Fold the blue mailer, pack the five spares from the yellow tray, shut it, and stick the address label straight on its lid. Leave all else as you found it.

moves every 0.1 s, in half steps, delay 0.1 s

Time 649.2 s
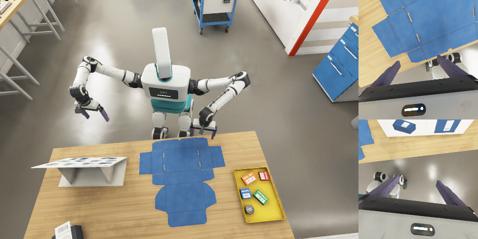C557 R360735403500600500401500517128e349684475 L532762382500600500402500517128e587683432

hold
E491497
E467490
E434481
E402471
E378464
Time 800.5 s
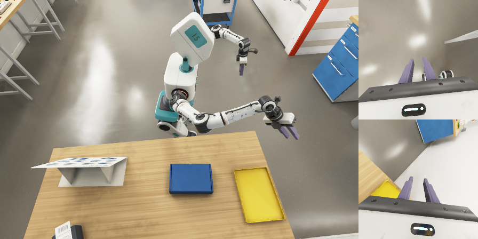C557 R646700355569568475552429452036e530683362 L617747524517598498492500400030e565697587

R500500498 L502500498 B487499560
B488499556
B489499551
B490500546
R498500498 B492500540
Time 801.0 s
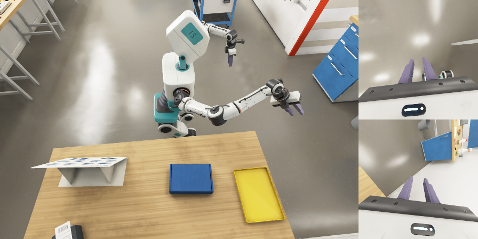C557 R662700389573568490561429464036e547683372 L599747549517598502513500401030e536697600

B493500535
B494500529
L500500498 B495500524
B496500518
R499500496 L502500498 B497500512
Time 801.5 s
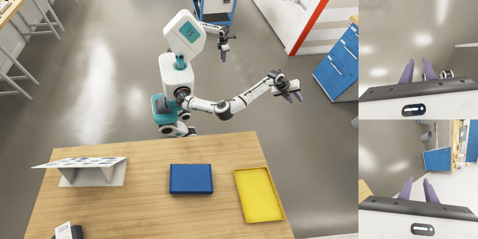C557 R667700407574568498564429470036e554683378 L589747560517598504523500403030e522697604

R499500496
B498500501
B494500500
B487500500
B480500500
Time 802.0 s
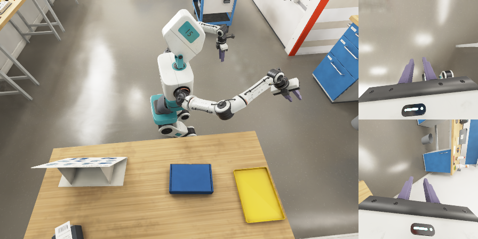C557 R666700409574568499565429471036e555683379 L586747561517599504524500403030e518696604

B474500500
B469500500
B463500500
B458500501
B453500501
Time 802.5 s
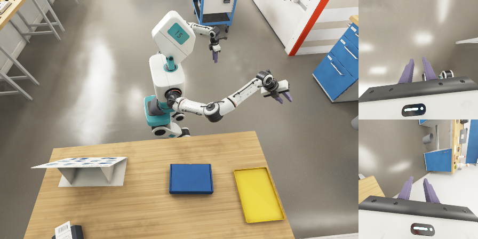C557 R650700405574568499565429471036e540683376 L570747557517599504524500403030e504696601

B448500500
B444500500
B440500500
B437500500
B434500500
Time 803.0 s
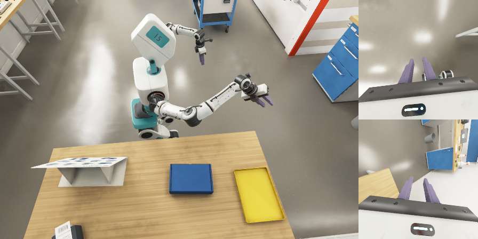C557 R617700398574568499564429471036e505683368 L537747550517599504524500403030e469696593

B432500500
B430500500
B428500501
B427500501
B426500500
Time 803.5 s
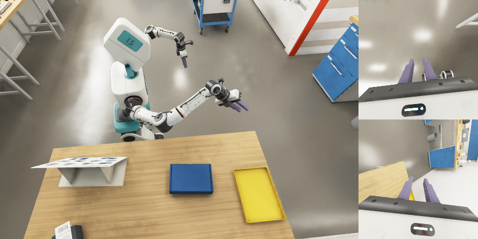C557 R584700391574568499565429471036e475683361 L503747542517599504524500403030e439696586

B427500500
B428500500
B429500500
B430500500
B432500501
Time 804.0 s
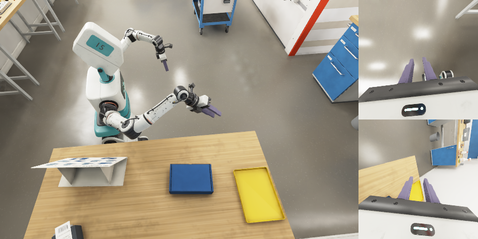C557 R545700382574567499564429471036e437683353 L465747534517599504524500403030e400696578

B435500501
B439500500
B443500500
B446500500
B450500500
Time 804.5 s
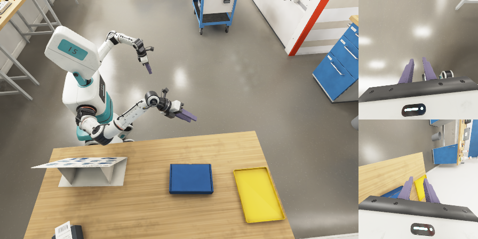C557 R512700375574567499564429472036e403683345 L432747526517598504524500403030e366696570

B456500500
B461500500
B466500500
B472500500
B478500500
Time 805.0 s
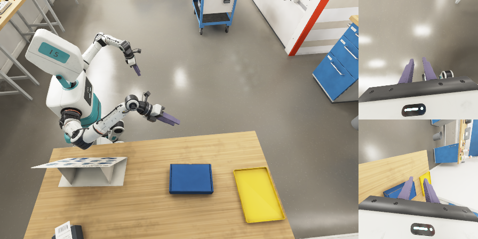C557 R490700370574567499564429472036e380683340 L410747521517598504524500403030e343696565

B484500500
B490500500
hold
B497500493
B493500482
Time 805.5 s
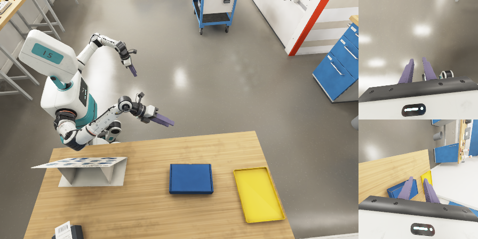C557 R484700368574567499564429471036e373683338 L404747520517598504524500403030e335696563

B488500468
R495498495 L499498496 B483500455
B479501445
R498500498500502500500 B476501437
R498498500 L498498500 B475502430
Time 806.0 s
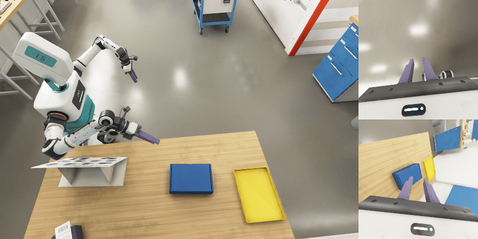C557 R463700338573568487559429462036e351683327 L407747500517599501509500400030e345696555

B473502426
R500500498 B473502425
B473502426
L500500500 B474502429
R500500502 B476501435
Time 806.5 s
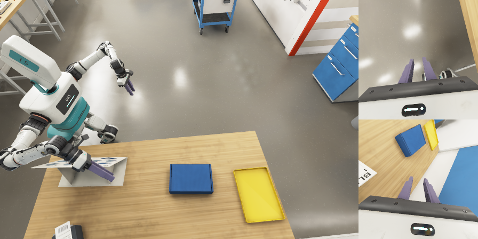C557 R413700294566568467546429446036e304683315 L405747466517599497481500402030e360696536

B480501444
R502500501500500500500 B484501454
Re499492503 B488501465
B492500478
R503500501 L501500502 B496500491
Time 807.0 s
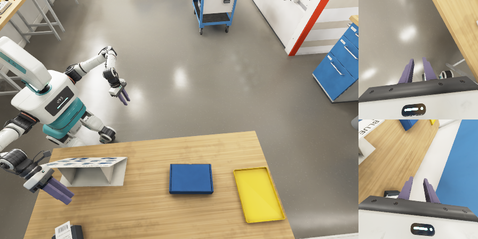C557 R376700274560567456535429439036e269683315 L399747444516599494464500407030e368696520

R505504502 L502502504
hold
hold
hold
R465530484
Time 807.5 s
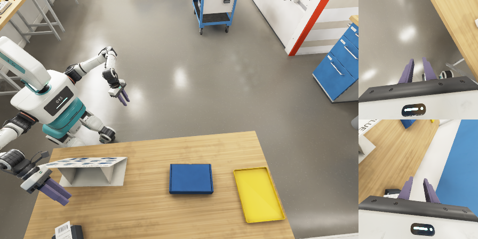C557 R375700274559567456535429439036e267682315 L398747444516599493463500407030e368696519

R430562469500502500500
R413576458
R415574462
R418574465
R418574465501502502500
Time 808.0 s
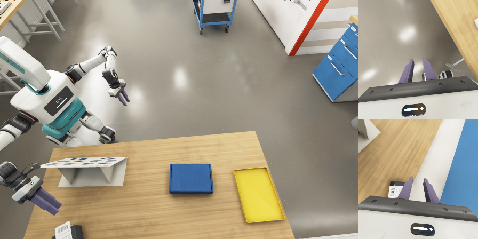C557 R356716266559567455534429439036e249694308 L398747444516599493463500407030e368696519

R421578466
R429580469500502500500
R443578474
R457574481
R469574487
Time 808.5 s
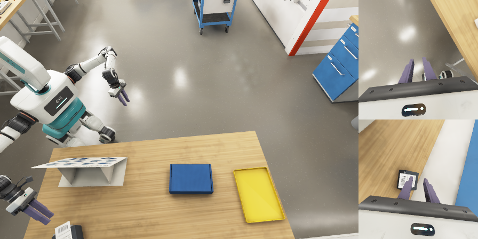C557 R338737258558567454533429438036e230713308 L398747444516599493463500407030e368696519

R475578491
R477580492
R480574493
R488544497
R496514500
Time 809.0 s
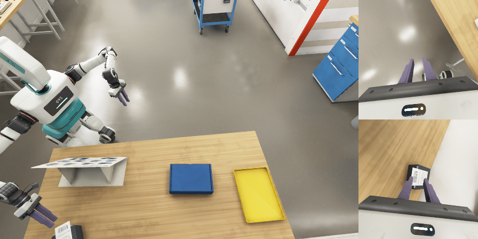C557 R331758255558567454533429438036e221722310 L398747444516599493463500407030e368696519

hold
hold
R504522494
R510540492500502500500
R511538491
R513524490
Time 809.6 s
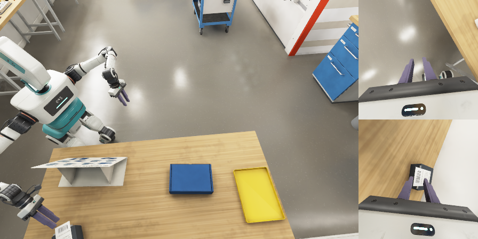C557 R332763254558567454533429438036e223721310 L398747444516599493463500407030e368696519

R514518487
R515518489
R510510494
hold
hold
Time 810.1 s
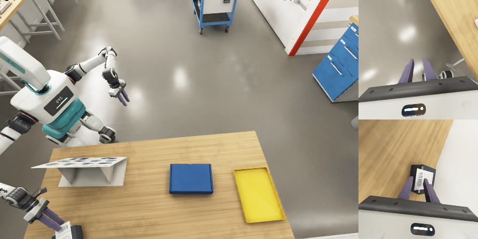C557 R336768252558567454533429438036e226719309 L398747444516599493463500407030e368696519

R501502497500500500464
R505504496
hold
R502500499
hold
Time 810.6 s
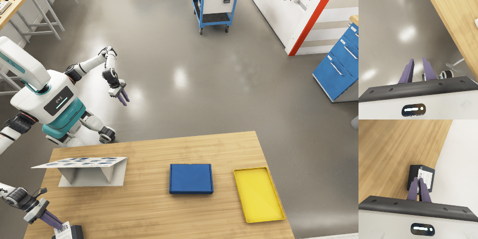C557 R336765251559565453532427439002e226719308 L398747444516598493463500407030e368696519

hold
hold
R496528506
R496514506
R496496506509500507500
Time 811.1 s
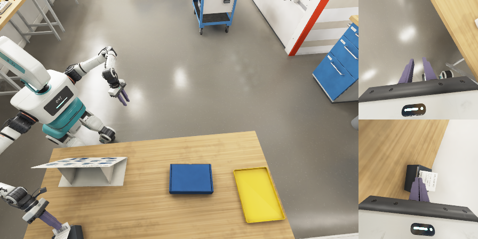C557 R337764250559564451531426441000e226719309 L398747444516598493463500407030e368696519

R495474509
R497450508
R497432508
R497424508
R502422510
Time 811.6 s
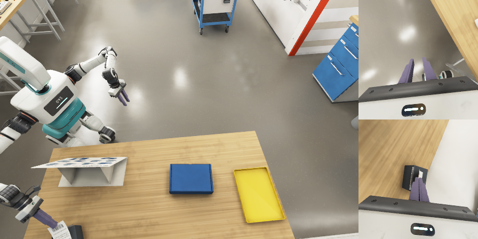C557 R336753252558567454533429438000e227718308 L398747444516599493463500407030e368696519

R510424513
R531422522
R552422530
R567424535e562442493
R571424535e565436499
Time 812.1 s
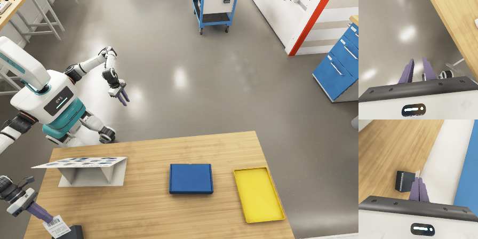C557 R344732258558568454533429438000e234711307 L398747444516599494463500407030e368696519

R571424535e567438504
R571426535e571442509
R571426535e572444515
R572426537e572446522
R572426537e575446529
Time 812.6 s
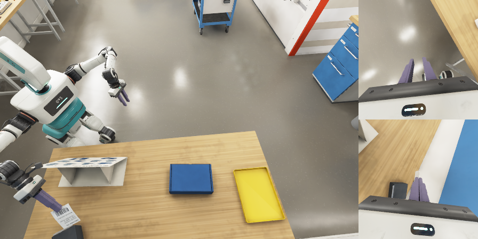C557 R363711268557568454533430437000e253694308 L398747444516599494463500407030e368696519

R567432535
R542456522
hold
hold
R499502498499500498500
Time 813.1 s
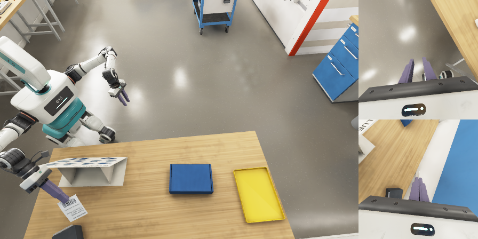C557 R374699274557568454533429437000e268684315 L398747444516599494463500407030e368696519

R500500500
B500500501
B499500508
B496500520
R503500503 L501500502 B493500535
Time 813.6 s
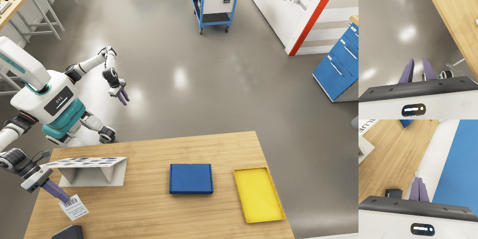C557 R377700275558567455534429438000e268685314 L398747446516599494465500406030e367696520

R502498506 L500500504 B490500548
B488499559
R501498502 B486499567
B485499571
R500500502 B485499572
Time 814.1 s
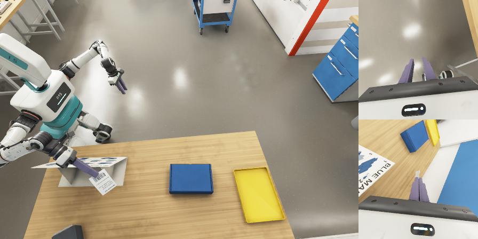C557 R404700305566567468546429447000e288684319 L388747476517599497485500401030e345696540

L500500502 B486499571
B487499566
L500500500 B488499558
R500500498 B490500548
B493500536
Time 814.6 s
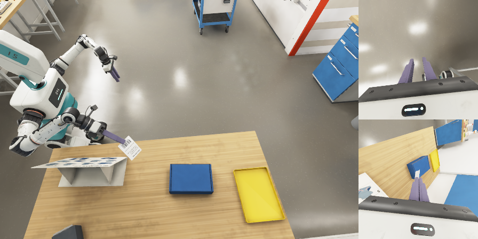C557 R426699346572567485558429460000e311684332 L369747508517598501509500400030e310697560

R500500498 L500500498 B496500521
R500502496 L502500496
R499502494 B503500500
B509500499
B514500500
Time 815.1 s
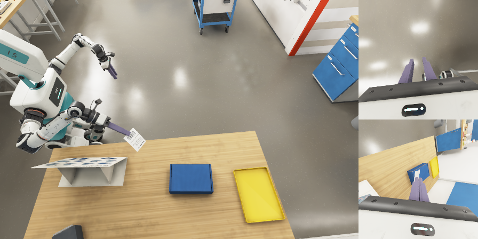C557 R430699354573567489560429462000e317685336 L365747513517598502515500401030e301696563

B519500501
B523500501
B528500501
B533500500
B538500500
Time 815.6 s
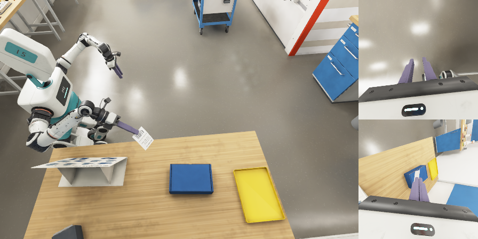C557 R442699356573567489560429463000e328685337 L377747515517598502515500401030e311696565

B542500501
B546500501
B550500501
B554500500
B557500500
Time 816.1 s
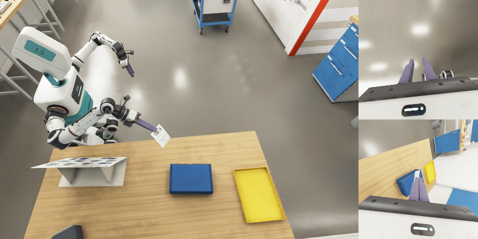C557 R467699360573567489560429463000e351685340 L402747519517598502515500401030e335696568

B560500501
B563500501
B566500501
B568500501
B570500501
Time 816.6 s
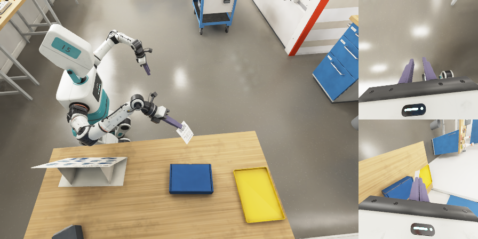C557 R501700365573567489560429463000e385685345 L435747524517599502515500401030e367696572

B571500501
B573500501
B574500501
B574500501
B574500501
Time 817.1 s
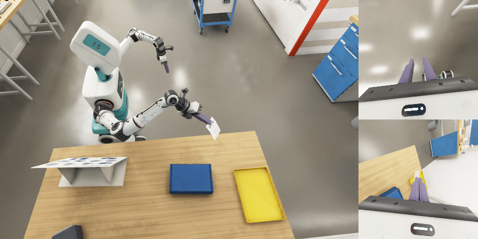C557 R541700371573567490560429463000e424685350 L475747529517599502516500401030e406696578

B575500501
B574500501
B573500500
B572500500
B570500501
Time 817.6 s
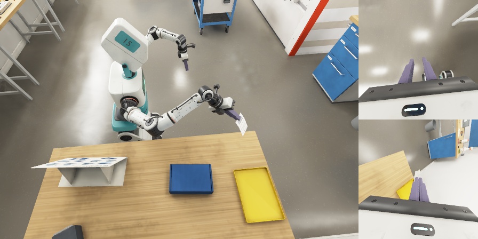C557 R585700377573567490560429463000e472685357 L518747536517599503516500401030e453696585

B568500501
B566500501
B564500501
B561500501
B558500501
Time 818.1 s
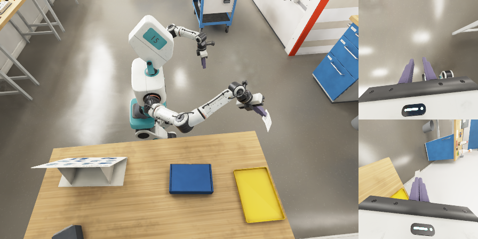C557 R618700382573567490560429464000e502685362 L550747541517599503516500401030e482696589

B554500501
B551500500
B547500500
B543500500
B538500501
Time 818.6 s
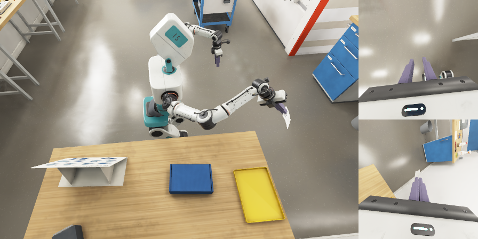C557 R648700387573567490561429464000e535685366 L580747545517599503516500401030e515696594

R498498500 B534500501
B529500500
B524500500
B519500500
B514500500
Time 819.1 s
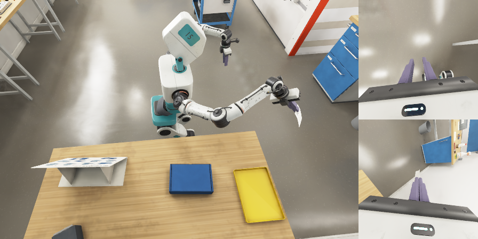C557 R662700389573567490561429464000e548685368 L594747547517599503517500401030e528696596

B509501500
B505500500
hold
hold
hold
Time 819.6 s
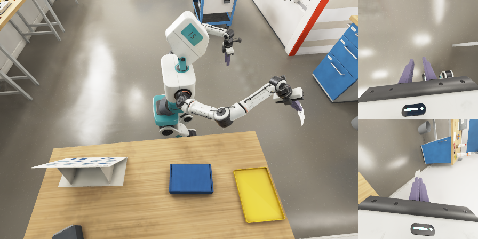C557 R665700390573567490560429464000e553685369 L597747548517599503517500401030e532696596

hold
hold
hold
B500500499
B501500495
B502500489
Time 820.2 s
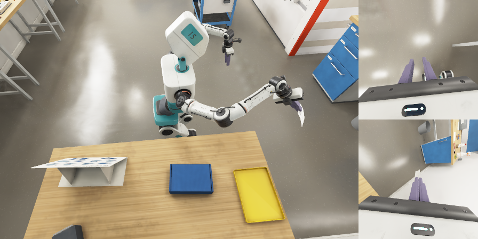C557 R665699389573567490560429464000e553685369 L597747548517599503516500401030e532696596

B503500482
B504500475
R498500498 L500500498 B505500469
B507500463
B508500457
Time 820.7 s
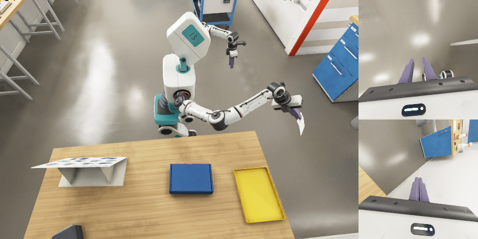C557 R658699374572567484557429458000e546685364 L605747537517599501508500400030e543696592

R500500498 B508499451
B509499446
L500498498 B510499441
B511500436
B512500431
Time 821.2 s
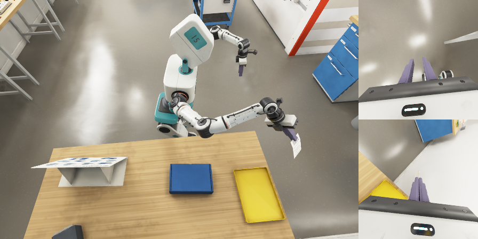C557 R639699340567567470547429448000e528685354 L620747511517599498487500401030e569696579

R498500498 B512499428
B513499425
L499500498 B513499422
B514499419
B514499418
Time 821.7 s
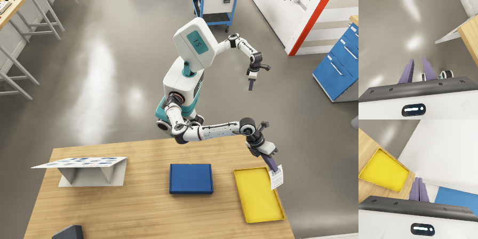C557 R601699302556567452531429437000e499685346 L631747471515599493460500408030e601696551

B514499416
L500500500 B514499416
R500500500500502500500 B514499415
R500500500 B515499416
B515499416
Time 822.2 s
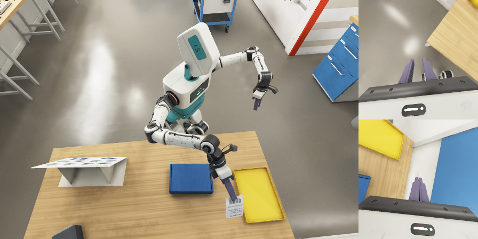C557 R542699271536567435506429430000e459685349 L629747420512599488431500428030e629696501

B514499418
B513499420
B513499422
B513499425
B512499428
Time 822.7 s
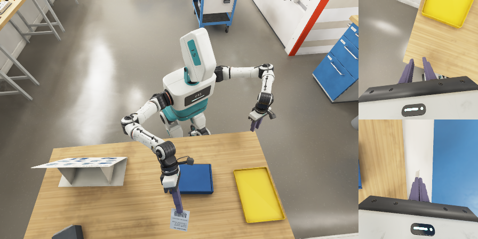C557 R491699263517567428487429431000e434685359 L615747382508599485414500449030e637696465

B512499432
B511499437
B510499442
R503500499 L502500501 B509500446
B508500451
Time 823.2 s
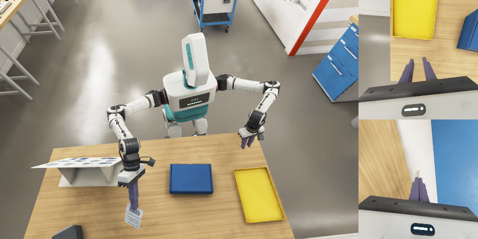C557 R445699267499567426471429436000e413685375 L594747353505599484404500472030e635696426

B507500457
B506500464
B505500470
R502500500 L502500502 B504500476
R502500500 B503500482
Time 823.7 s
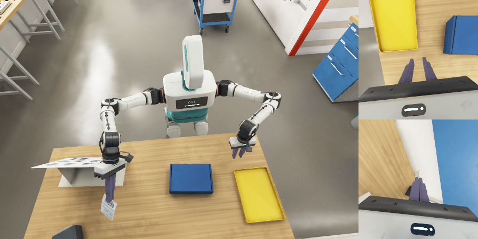C557 R418700275488567427461429441000e401685389 L578747338502599483401500486030e629696402

R504500498 B502500489
L502500500
hold
R500500500500498500500
hold
